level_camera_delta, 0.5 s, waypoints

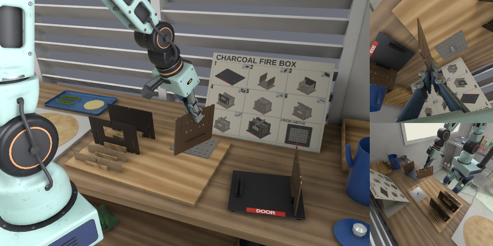R 13 444 800, 31 90 32, -71 0 70, 3. Base. Camera 1482, -2 51 86, 100 4 0

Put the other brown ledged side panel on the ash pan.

R614552416513437494497 B500500500
